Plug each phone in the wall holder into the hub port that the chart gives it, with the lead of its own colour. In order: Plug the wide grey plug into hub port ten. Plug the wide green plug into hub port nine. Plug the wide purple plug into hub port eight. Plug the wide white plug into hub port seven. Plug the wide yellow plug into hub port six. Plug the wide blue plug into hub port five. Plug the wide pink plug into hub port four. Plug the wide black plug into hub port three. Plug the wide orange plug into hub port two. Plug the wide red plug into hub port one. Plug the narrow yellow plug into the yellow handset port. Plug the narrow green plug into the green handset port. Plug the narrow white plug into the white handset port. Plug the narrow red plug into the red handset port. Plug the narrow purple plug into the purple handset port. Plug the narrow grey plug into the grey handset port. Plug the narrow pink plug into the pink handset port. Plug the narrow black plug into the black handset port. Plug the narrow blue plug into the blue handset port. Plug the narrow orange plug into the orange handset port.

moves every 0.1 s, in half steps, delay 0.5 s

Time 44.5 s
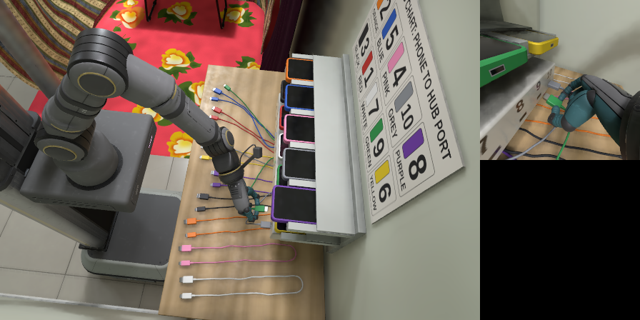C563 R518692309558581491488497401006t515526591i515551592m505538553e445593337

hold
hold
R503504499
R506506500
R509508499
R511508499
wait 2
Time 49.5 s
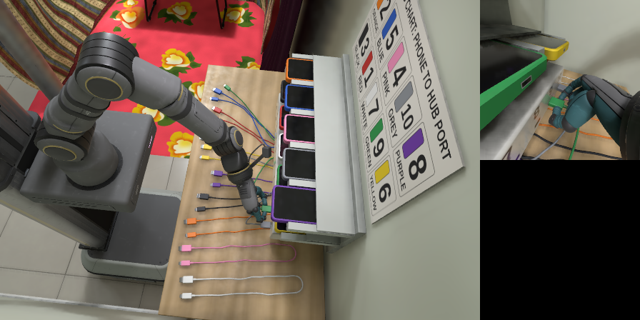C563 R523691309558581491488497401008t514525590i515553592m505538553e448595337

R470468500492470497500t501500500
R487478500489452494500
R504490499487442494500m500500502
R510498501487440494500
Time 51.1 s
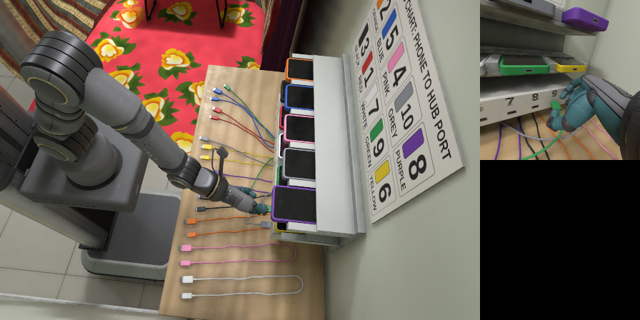C563 R518684313560575528562479425014t514521591i514558591m505536563e435588328

R465504522498424495500
R462504523497424497500
R462504525496424499500
R461502527494424498500
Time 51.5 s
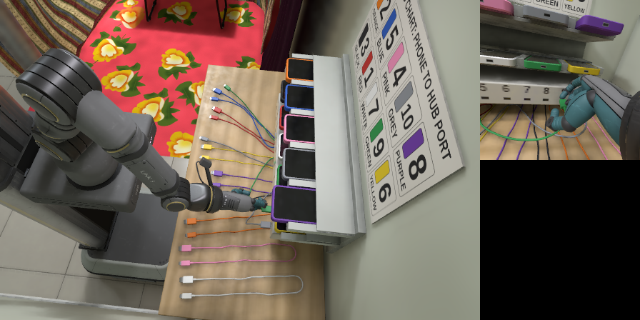C563 R515684316550573547583473452014t514521591i514558591m505536563e435589321

R460502529494422500500
R460504529491424501500
R460506531488424504500
R459506532484426503500
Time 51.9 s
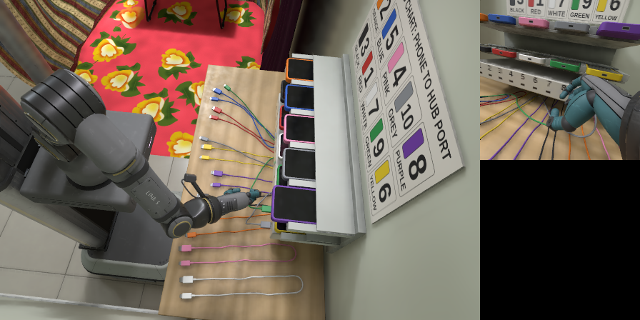C563 R509684320529573562595470491014t514521591i514558591m505536563e437593315

R460508535482426504500
R460510535478426503500
R464514536476428502500
R466518537475430500500
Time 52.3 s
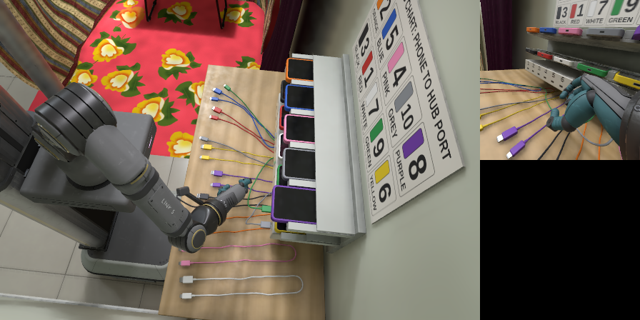C563 R501685326501575566590471533014t514521591i514558591m505536563e441596312

R472524537473430497500
R481532536472432495500
R499546534475440493500
R515558531479450493500
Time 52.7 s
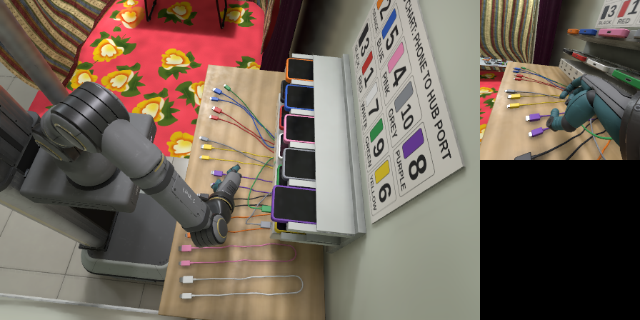C563 R493687331474582551568478570014t514521591i514558591m505536563e445598314

R530560523487468495500
R535552514
R528534505
hold
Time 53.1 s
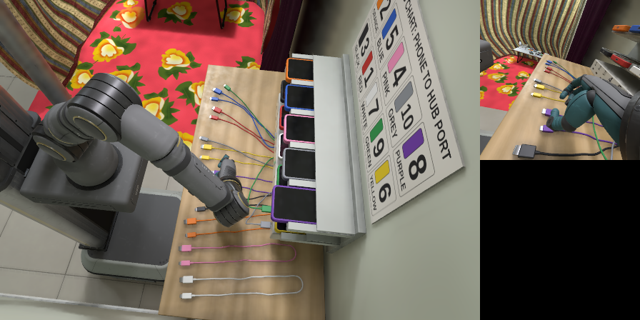C563 R489692336460588525536490593014t514521591i514558591m505536563e449599320

hold
hold
hold
R489504509500502500500t500501499
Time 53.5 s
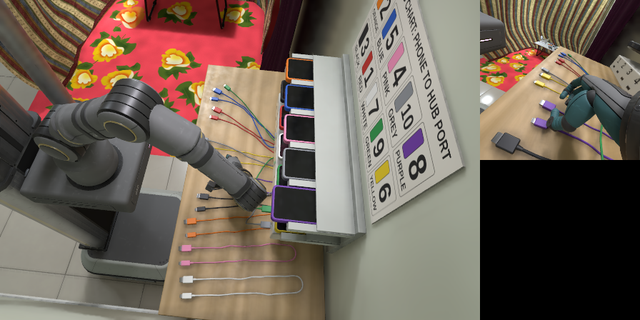C563 R493701339458590510518497598014t514521591i514558591m505536563e456606323

R480512516500504500500t500504499i500497499m500500499
R479522518t500502500i500498500m499500500
R485530514t500502499i500497499
R492530506500502500500t500506498i501494498m500500498
R495524502t500499500i500499500m501500500
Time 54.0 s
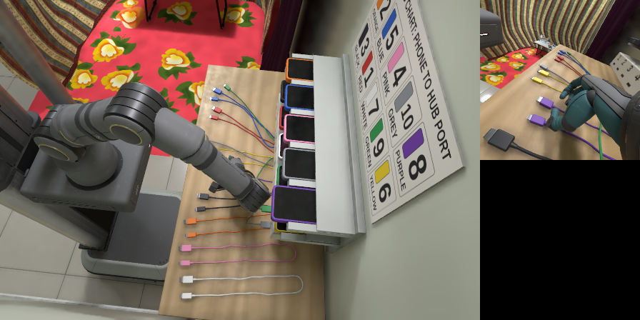C563 R494702340458590510518497598014t514521591i514558591m505536563e458608323

R498514499t500503499i500496499m500500499
Rt500497501i500502502m500500501
R499508504t499497502
R499508508t499496503
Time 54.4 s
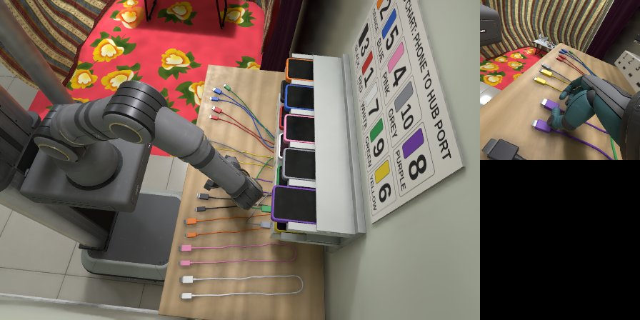C563 R491706342458590511520497598010t514523590i514556591m505536562e458607324

R500508513
R499510515t498496504
R500510517e501506496
R499512516t497497505
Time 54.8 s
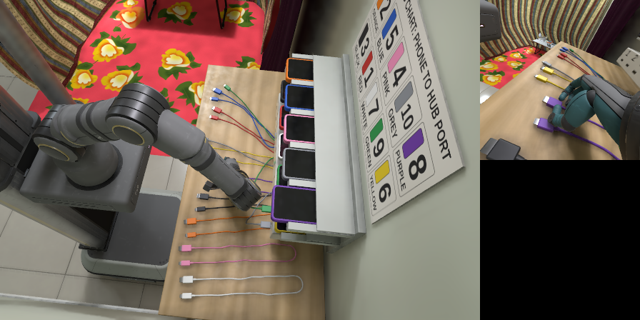C563 R491708342459590511520497598006t515526587i515553591m505536561e459608323

hold
R497516509t496499504
Rt495499504
hold
